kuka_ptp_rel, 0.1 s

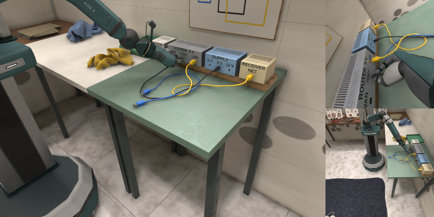R joints -52 60 79 -14 99, 514 628 56, -3 92 -38, 88 -16 -45, 0, tips 11 36 123, 18 56 125, 6 45 63. Torso joints 615. Base. Camera 1070 -79 417, -57 60 -56, 75 66 -7

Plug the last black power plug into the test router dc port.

PTP_REL {A1 -0.24, A2 0.52, A3 -0.90, A4 0.24, A5 -0.04}
